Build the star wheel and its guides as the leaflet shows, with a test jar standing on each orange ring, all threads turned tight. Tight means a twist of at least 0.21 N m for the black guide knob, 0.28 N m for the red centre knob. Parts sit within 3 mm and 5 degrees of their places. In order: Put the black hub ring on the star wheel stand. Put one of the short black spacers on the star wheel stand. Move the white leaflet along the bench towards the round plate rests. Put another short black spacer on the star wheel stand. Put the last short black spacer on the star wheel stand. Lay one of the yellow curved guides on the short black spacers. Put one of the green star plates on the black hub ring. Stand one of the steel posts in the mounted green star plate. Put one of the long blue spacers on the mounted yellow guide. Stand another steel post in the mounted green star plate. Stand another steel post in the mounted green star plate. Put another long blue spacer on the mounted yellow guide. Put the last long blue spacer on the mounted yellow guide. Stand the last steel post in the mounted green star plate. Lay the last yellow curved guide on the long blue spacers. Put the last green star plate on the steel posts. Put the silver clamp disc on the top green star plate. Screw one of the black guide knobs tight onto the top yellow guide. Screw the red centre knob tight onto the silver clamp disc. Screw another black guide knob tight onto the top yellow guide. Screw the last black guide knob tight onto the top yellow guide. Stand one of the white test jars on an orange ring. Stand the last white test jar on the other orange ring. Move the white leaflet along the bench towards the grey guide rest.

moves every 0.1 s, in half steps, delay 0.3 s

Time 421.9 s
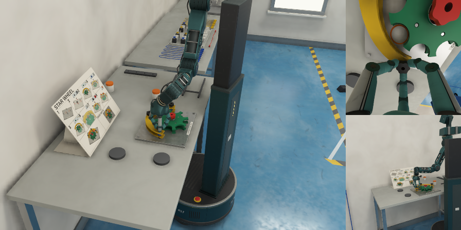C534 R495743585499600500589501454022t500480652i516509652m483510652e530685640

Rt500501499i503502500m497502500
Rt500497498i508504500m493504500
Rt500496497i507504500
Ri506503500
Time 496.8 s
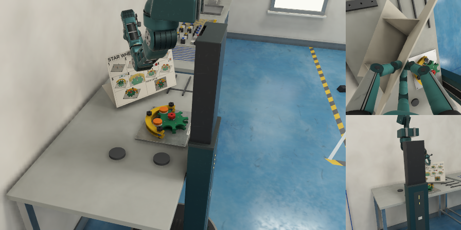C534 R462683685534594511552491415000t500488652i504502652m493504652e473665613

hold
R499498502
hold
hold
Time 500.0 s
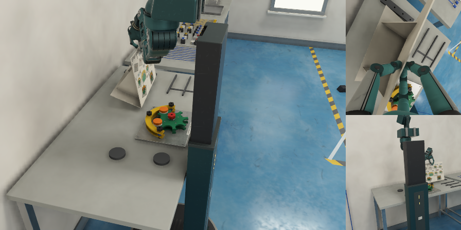C534 R463686701515594532597491479000t500488652i504502652m493504652e484660621

R500508500
R498504499
hold
hold
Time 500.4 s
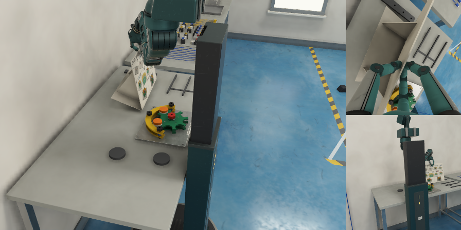C534 R463690701515594532597492479000t500488652i504502652m493504652e484662620

R501498498
Rt500511494i484491489m516491489
Rt500504498i494497497m506497497
Rt500499500i501500500m499500500
Rt500499500
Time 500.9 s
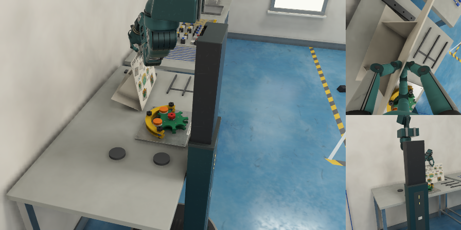C534 R463691701515594532597492479000t500488652i504502652m493504652e484662619

Rt500499499i501501499m499501499
Rt500499499i502501499m499501499
Rt500495500i506503500m495503500
Rt500494500i509505500m495503500
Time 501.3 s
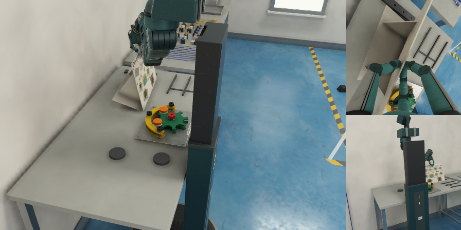C534 R463691701515594532597492479004t500485652i505503653m491505653e484662619

Rt500494500
hold
R497502501t500498500
R486504503
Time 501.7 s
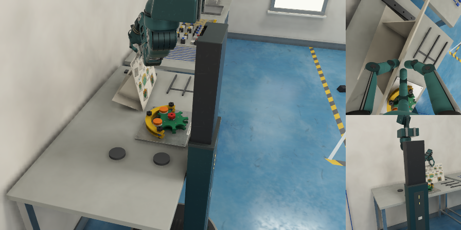C534 R463691701515594532597492479016t500479652i511507652m487508652e484662619

R475504505t500501500
R469506506
R467506507t500502500
R467506507t500503500
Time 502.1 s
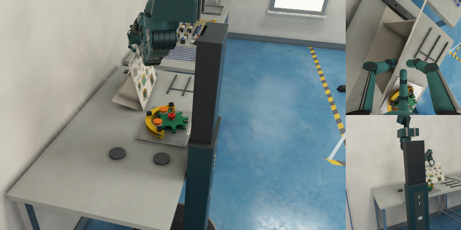C534 R461692701515594532597492479022t500476652i515508652m485508652e483661620

R467508507
R464510507
R464512507
R466510508t500502499
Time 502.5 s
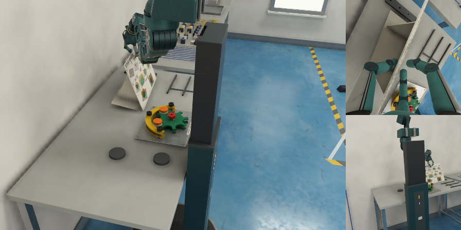C534 R454693703515594532597491479020t500478653i515508652m485508652e480659620

R467510507
R472512506
R476512503
R478510504t500501500
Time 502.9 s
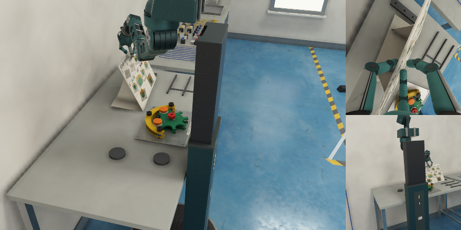C534 R447695704515594532597491479020t500479653i515508652m485508652e476656621

R478510504
R478510504
R479510503
R484508502t500502500
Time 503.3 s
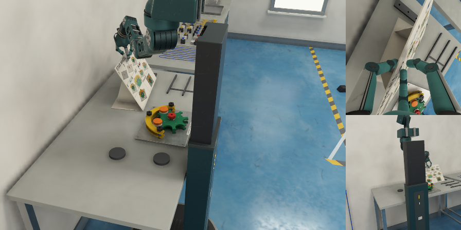C534 R442698705515594532597491479019t500480652i515508652m485508652e473653622

hold
Rt500502500
R500502500m499500500
Rt500497500i503502500m496502500
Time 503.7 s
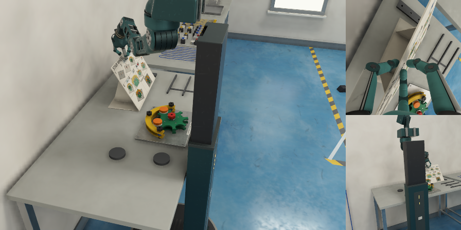C534 R438699706515594532597492479018t500481652i515508652m485508652e471650623

Rt500491500i508505500m490506500
Rt500486500i513507500m485509500
Rt500488500i512507500m488507500
Rm494504500
hold
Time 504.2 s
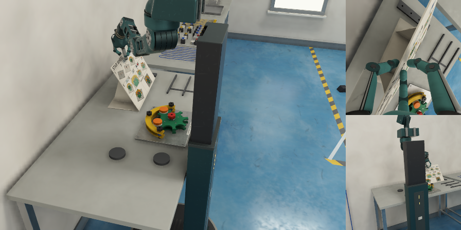C534 R438700706515594532597492479025t500479652i517510652m482510652e471651623

R500496500
R500484500
R500472500
R500464500
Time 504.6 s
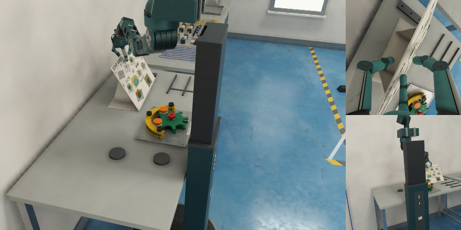C534 R438700706515594532597492479050t500467652i529517652m471517652e471651623

R500462500
R500462500
R500468500
R500480500
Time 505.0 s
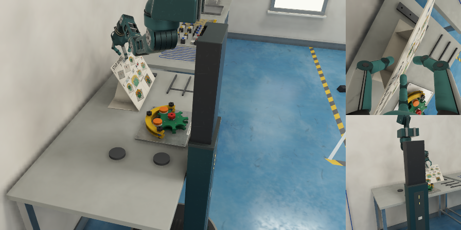C534 R438695706515594532597492479050t500467652i529517652m471517652e470650623

hold
hold
hold
R502476497t500493500i505503500m495503500
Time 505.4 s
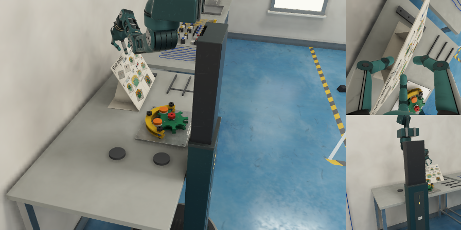C534 R438688706515594532597492479050t500467652i529517652m471517652e470648624

R504450491498500499500t500490500i508505500m491505500
R509428479t500491500
R513420463497500501500
R518418452
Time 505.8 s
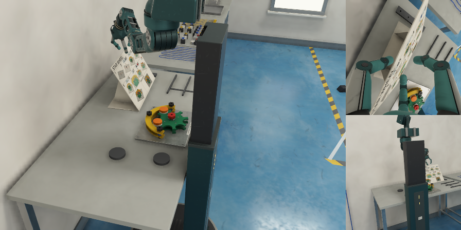C534 R438685706515594532597492479056t500463652i531518652m469518652e470648624

R520424448500500500500
R518440455501500498500
R513456466
R507478483
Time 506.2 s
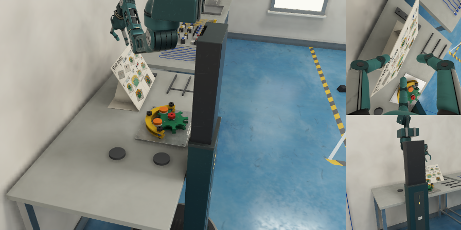C534 R441669698514594531598492480070t500457652i537521652m462522652e470648624

R502492494
R500500500
hold
hold
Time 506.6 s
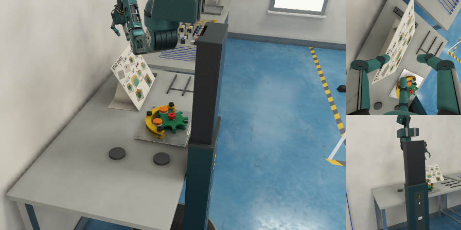C534 R444661692515594532598491480070t500457652i537521652m462522652e470649624

hold
hold
hold
hold
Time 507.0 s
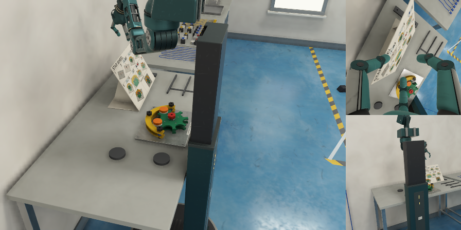C534 R444661692515594531597491479070t500457652i537521652m462522652e470649624

hold
hold
hold
hold
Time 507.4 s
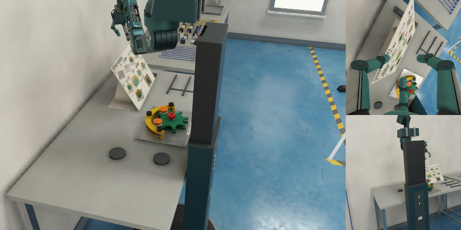C534 R444661692515594531597491479070t500457652i537521652m462522652e470649624

hold
hold
hold
hold
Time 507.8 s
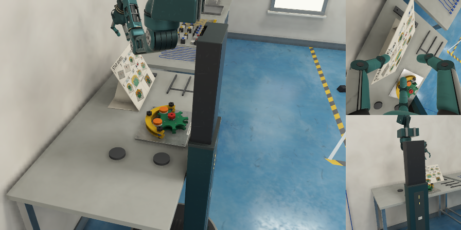C534 R444661692515594531597491479070t500457652i537521652m462522652e470649624

done
